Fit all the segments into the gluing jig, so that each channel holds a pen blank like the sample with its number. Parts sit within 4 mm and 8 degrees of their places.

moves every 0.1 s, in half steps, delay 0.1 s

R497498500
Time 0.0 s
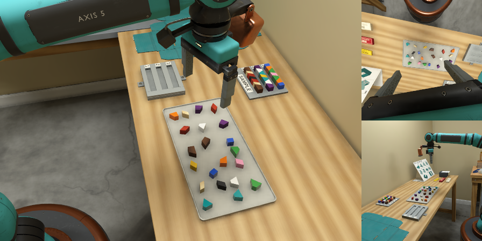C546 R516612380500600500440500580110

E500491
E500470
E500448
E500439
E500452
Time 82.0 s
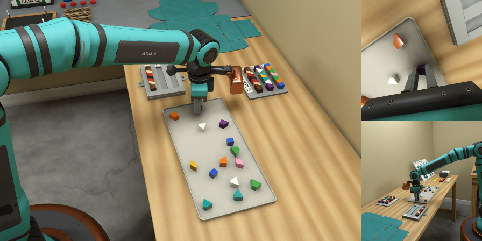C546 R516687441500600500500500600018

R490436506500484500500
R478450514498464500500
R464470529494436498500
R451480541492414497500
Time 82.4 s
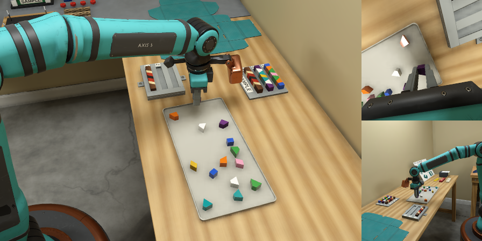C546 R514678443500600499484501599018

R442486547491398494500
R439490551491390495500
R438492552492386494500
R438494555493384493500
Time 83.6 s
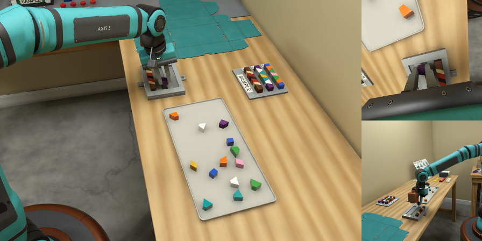C546 R489679467517598504404517479018

R498500500500496500500
hold
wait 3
R499500498
R499504498
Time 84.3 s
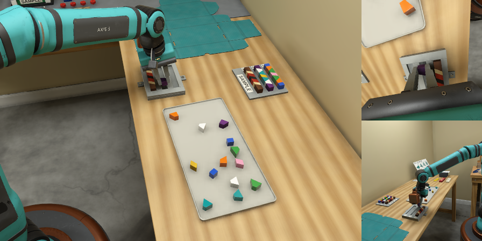C546 R489679467517599504404517477018

R499508498
R500510498
R500512500
R500512500
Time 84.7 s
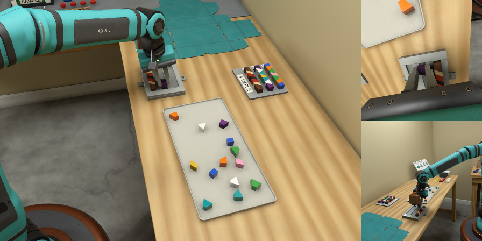C546 R489681467517599504404517477018

R498510500
R497508497
R497504497500498502500
R497504497498498510500
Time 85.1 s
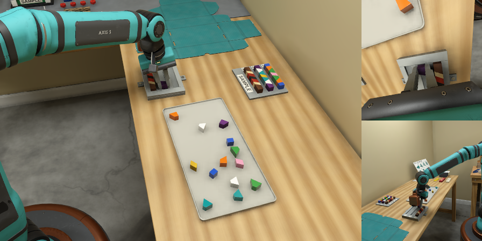C546 R488683467517599504404517477018

R499504498496500518500
R501508496494500525500
R501508496494500525500
R500506498495500519500
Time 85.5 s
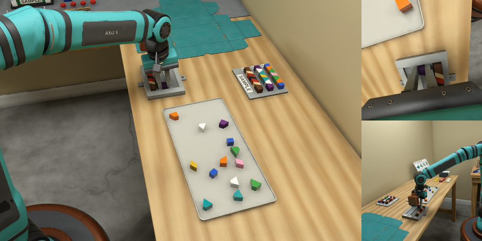C546 R489684467505600501403505477018

R500504498497500512500
hold
hold
hold
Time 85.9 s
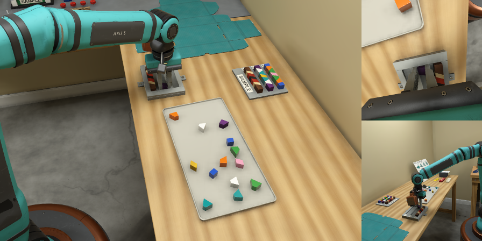C546 R489685467500600500403500477018

hold
hold
R499498498500500500510
R499498498500500500508
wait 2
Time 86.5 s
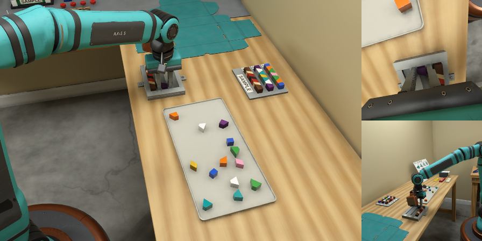C546 R489685467500600500403500477026

R500498500
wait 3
R499474498
R501454494500502500503
R511444480500506500500
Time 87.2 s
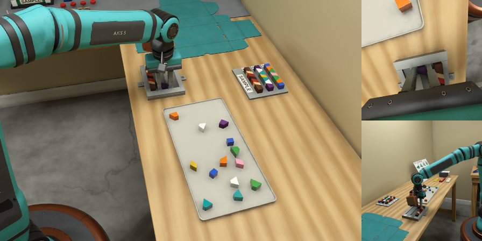C546 R489683467500600500403500477029

R524452460500514500500
R546466435500524500500
R562478409500534500500
R576486392500540500500
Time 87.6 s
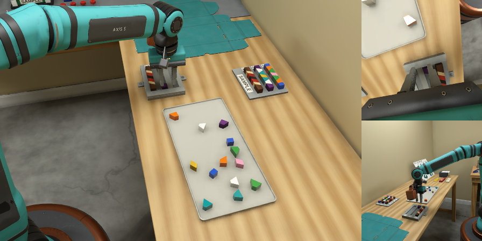C546 R495676458500600500401500488029

R579494383500542500500
R580500381500544500500
R581506382500544500500
R578510388500542498500
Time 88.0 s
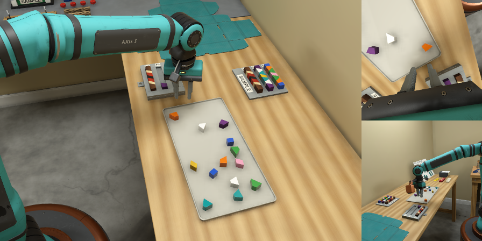C546 R506676442499600500400499509029

R570516399498538498500
R554524419498530498500
R538528442498520499500
R522522467499512498500
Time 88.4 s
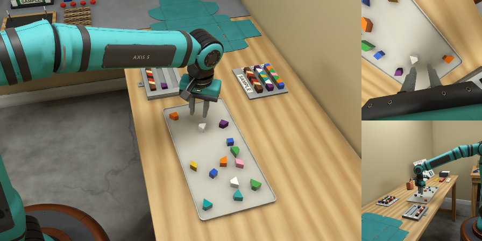C546 R517679426499600500404499529029

hold
R503502495
hold
hold
hold
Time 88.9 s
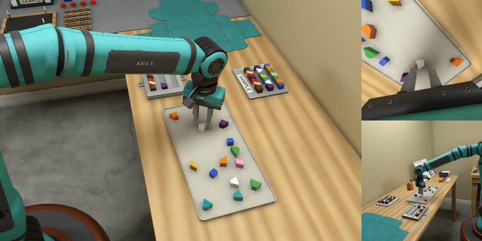C546 R519682423500600500406500533029

hold
R499508498
R499518498
R499528498
R499528498
R499520498
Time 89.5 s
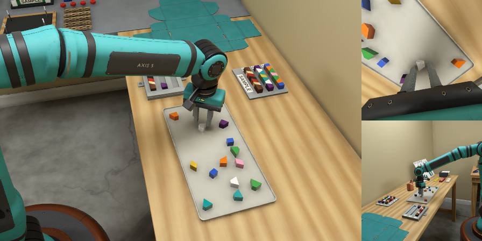C546 R520684423500600500406500533029

R499512498
hold
hold
hold
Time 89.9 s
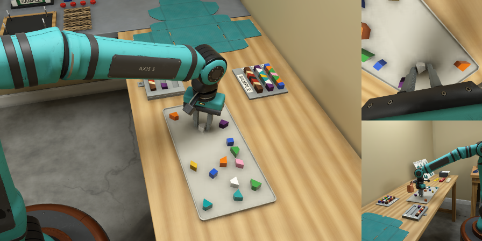C546 R520687423500600500406500533029

R498496501500500500485
hold
hold
hold
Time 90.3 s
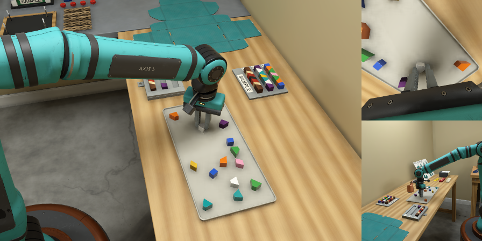C546 R520687423500600500406500533018

hold
R497498499500500500495
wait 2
R499470498
R497444503500498500500
R486430520501494502500
R471440544501486504500
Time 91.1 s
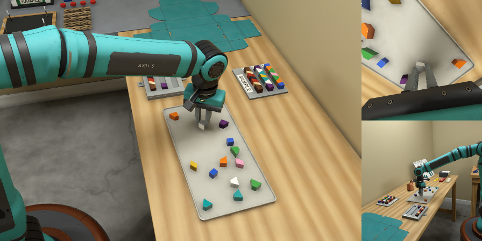C546 R520682423500600500405500532018

R450456578503476508500
R432470605501466510500
R418478624501460512500
R411486635503458514500
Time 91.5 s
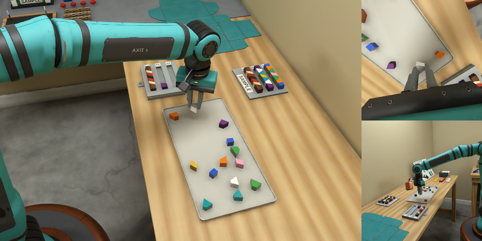C546 R512675436496600500402496519018

R409492638503456516500
R410500638502456516500
R415506629501458514500
R423512616500462512500
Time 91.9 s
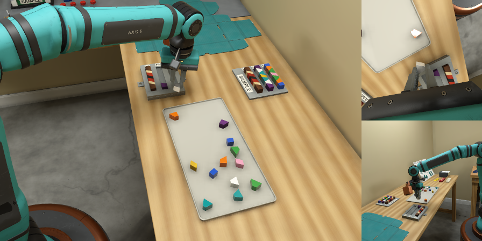C546 R498674458489599499401489494018

R438522591501472510500
R457528565501480508500
R475526536
hold
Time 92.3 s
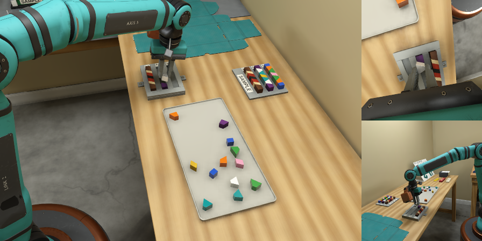C546 R488678473483599496404483478018

R495504503500498500500
hold
hold
hold
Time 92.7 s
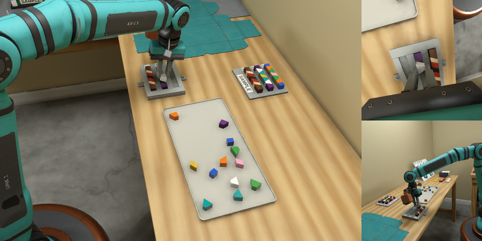C546 R487679474483599496404483477018

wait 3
R500496498
hold
hold
R501500496
R501504496
R501508494500502500500
R499512496
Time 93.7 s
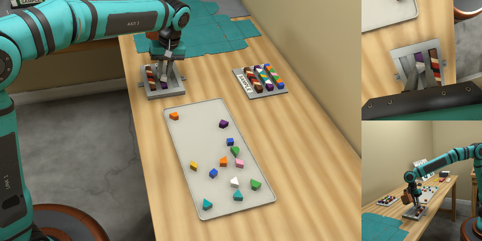C546 R487680474483599496404483477018

R499512496
R498512498
R500510498
R502508500
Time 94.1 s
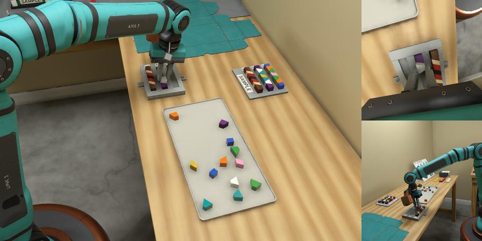C546 R487682474483599496404483478018

R502506498500500498500
R502504498502500492500
R499504496504500484500
R499504496505500477500
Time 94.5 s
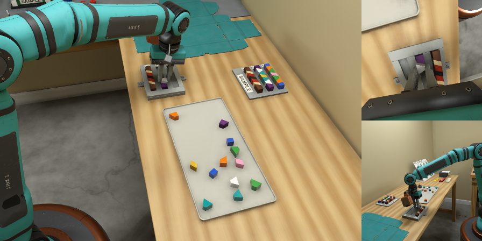C546 R488684474487599497403486478018

R497506495508500475500
R497504495507500479500
R499502496505500487500
R498502498502500492500
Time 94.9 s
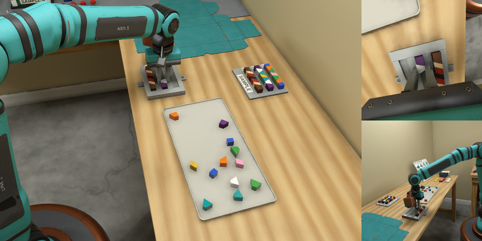C546 R487685473498600500403498478018

hold
hold
hold
hold
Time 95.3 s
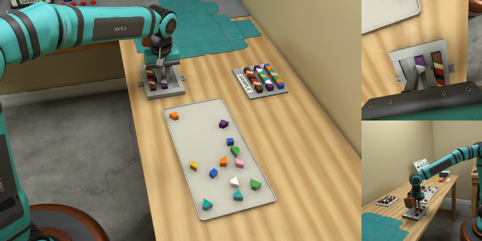C546 R487685473500600500403500478018

R500498498500500500510
R500498498500500500508
hold
hold
hold
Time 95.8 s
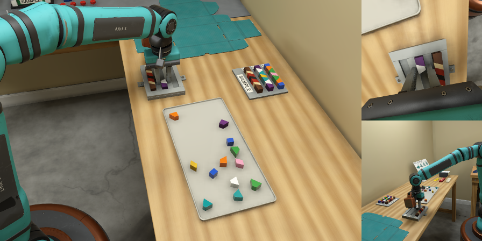C546 R487685473500600500403500478026

hold
R498474498
R499454494500502500503
R503446476500512500500
R511456451500526500500
R525470413500548500500
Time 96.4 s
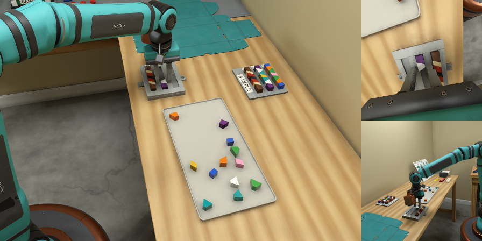C546 R487680472500600500402500479029

R533478382500568500500
R539482359500582500500
R541488348500586500500
R543490346500588500500
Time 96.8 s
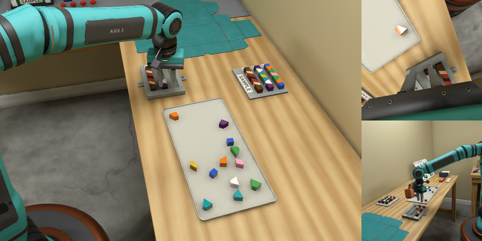C546 R492676456500600500401500512029

R542492344500590500500
R541494343498590501500
R542496344497590499500
R542500345497588500500
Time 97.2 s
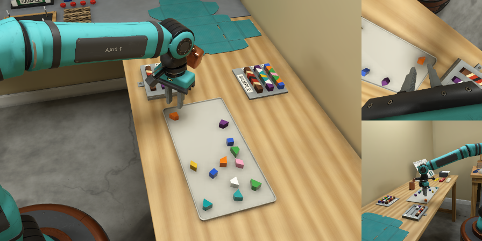C546 R499675431499600501419499558029

R543500346499588499500
R542502344498590499500
R541504343498590499500
R542506343498590499500
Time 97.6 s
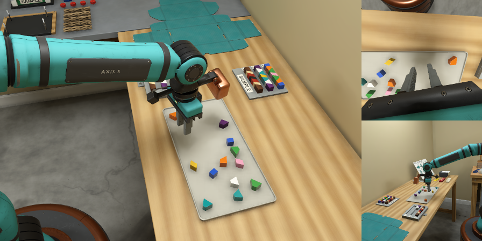C546 R506675406499600501457499590029

R543508343498588499500
R544510345496588499500
R541510346496588500500
R539514353496584500500
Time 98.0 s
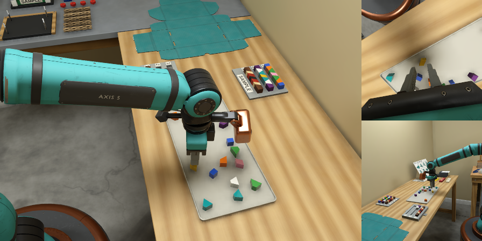C546 R514677378500600501512499599029

R536516367498576500500
R527520395497560499500
R519522426497542499500
R511516457497524499500
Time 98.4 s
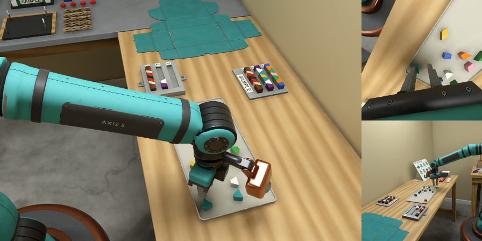C546 R520680358499600501551499586029

hold
hold
hold
hold
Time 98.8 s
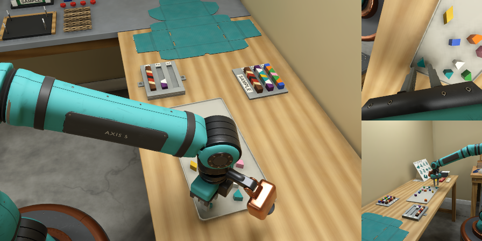C546 R521681354500600500558500582029

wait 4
R495498503
hold
hold
hold
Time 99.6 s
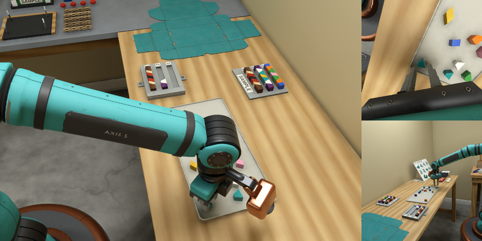C546 R520682354500600500558500582029

hold
R497508500
R496518501
R496526501
R497526500
R497518500
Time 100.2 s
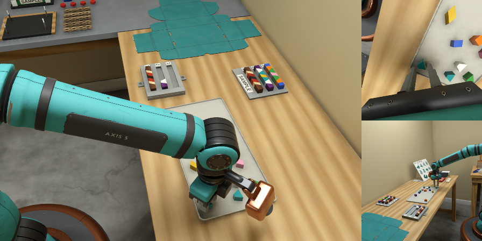C546 R520684354499600500558500582029

R497512500
hold
R498500501
hold
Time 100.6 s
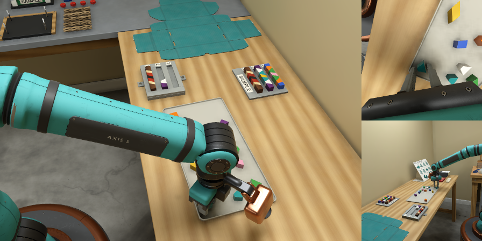C546 R520687354500600500558500582029

R498498501500500500485
hold
R497498500
hold
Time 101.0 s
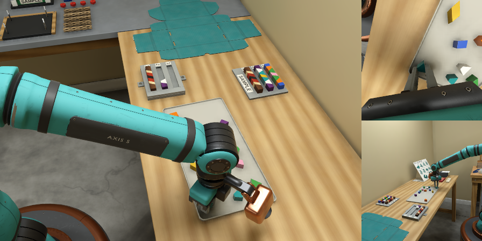C546 R520687354500600500558500582018

hold
R497498500500500500495
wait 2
R498470501
R498444504499498498500
R492434523499488498500
R483446549497474500500
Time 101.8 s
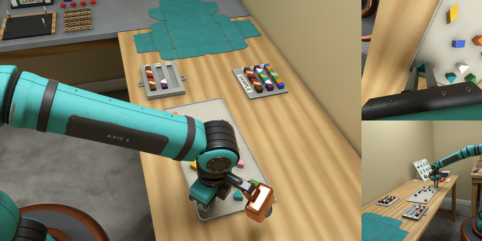C546 R520684354499600500557500582018

R470466588497452502500
R464476619497432502500
R457480643496418502500
R453484653496412502500
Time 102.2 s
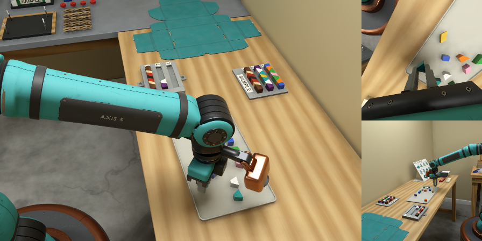C546 R517677366499600498538502592018

R452486658496412501500
R452488658496412501500
R453490659496412500500
R453492660496410500500
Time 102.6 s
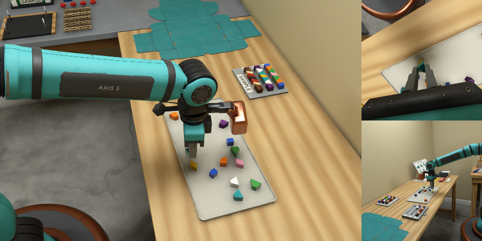C546 R509674394501600494483506598018

R454496660497410497500
R455498660497410497500
R453500661497410496500
R455500661498410496500
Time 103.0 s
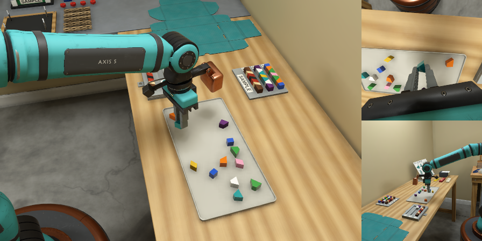C546 R502674420506600492438510578018

R455502662497410494500
R455504661498410494500
R455506662500410496500
R455510661500410496500
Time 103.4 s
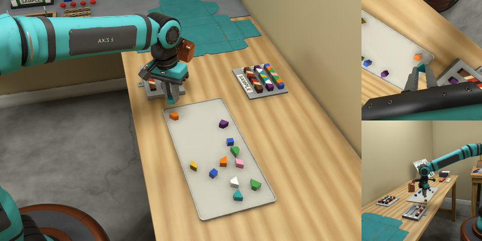C546 R495674446513599494408514537018

R458510653501416496500
R460514640501424496500
R468516609502440496500
R477520577502456498500
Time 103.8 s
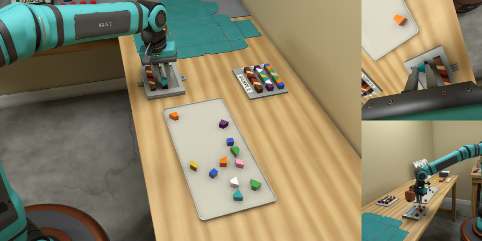C546 R488677471516599500402516492018

R489516543502474498500
hold
hold
hold
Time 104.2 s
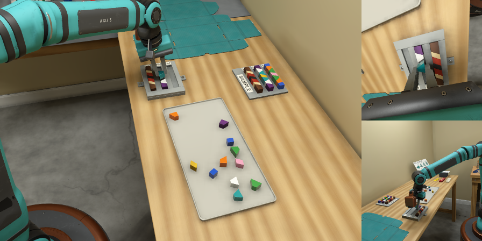C546 R486679478517598504404517477018

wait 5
R501496496
hold
hold
R501498496
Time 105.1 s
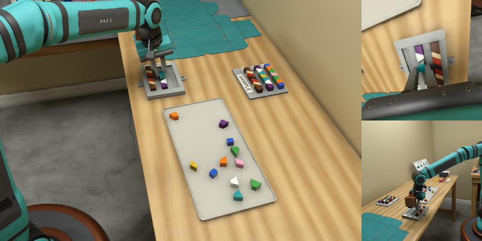C546 R486679478517598504404517477018

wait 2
R499500498
R499502498
R499508498500498500500
R500510498
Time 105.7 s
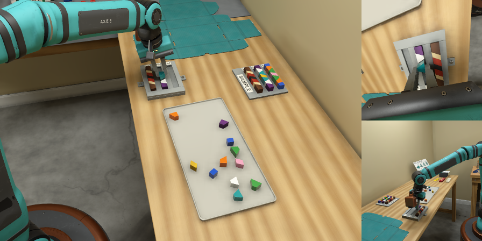C546 R486680478517598504404517477018

R500512498
R500512498
R499510498
R497506497
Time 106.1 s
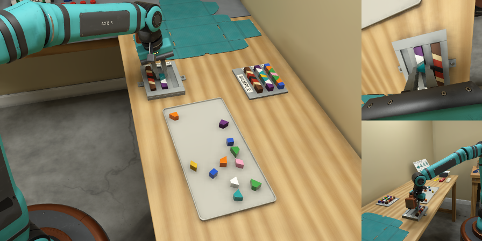C546 R486682478517598504404517476018

R495504495501500504500
R497504495500500510500
R501506496498500518500
R503506497494500523500
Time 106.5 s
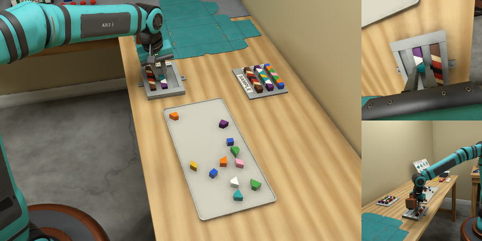C546 R486683478513599504404513476018

R503506497494500523500
R503504497495500519500
R501504496497500514500
hold
